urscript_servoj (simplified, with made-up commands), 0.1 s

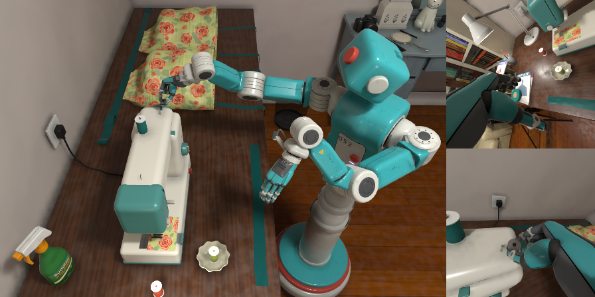R joints 86 58 -31 64 27 -90 78, 421 -456 333, 57 2 -82, 5 -100 1, 7, tips 10 20 82, 10 44 83, 4 29 42, -6 27 37, -14 28 34. L joints 86 -11 -36 76 19 -116 43, 414 -40 303, 0 0 -100, -100 0 0, 63, tips 10 8 81, 14 -69 82, 3 -70 83, -8 -70 80, -19 -69 68. Torso joints 336. Camera 843 225 987, -47 -48 -74, -72 70 0
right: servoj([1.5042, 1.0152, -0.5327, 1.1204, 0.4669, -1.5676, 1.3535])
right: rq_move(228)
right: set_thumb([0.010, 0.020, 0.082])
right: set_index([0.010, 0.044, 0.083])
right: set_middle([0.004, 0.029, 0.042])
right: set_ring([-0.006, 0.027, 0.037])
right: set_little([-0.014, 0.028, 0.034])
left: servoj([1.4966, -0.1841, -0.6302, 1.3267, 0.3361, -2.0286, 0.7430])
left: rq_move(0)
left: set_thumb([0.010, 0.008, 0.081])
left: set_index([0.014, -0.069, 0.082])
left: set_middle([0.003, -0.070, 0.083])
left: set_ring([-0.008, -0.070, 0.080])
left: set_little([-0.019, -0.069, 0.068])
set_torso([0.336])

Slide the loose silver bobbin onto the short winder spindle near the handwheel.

right: servoj([1.5176, 0.9691, -0.5494, 1.0517, 0.4326, -1.5134, 1.3569])
right: rq_move(255)
right: set_thumb([0.011, 0.033, 0.077])
right: set_index([0.012, 0.030, 0.079])
right: set_middle([0.004, 0.029, 0.041])
right: set_little([-0.014, 0.027, 0.035])
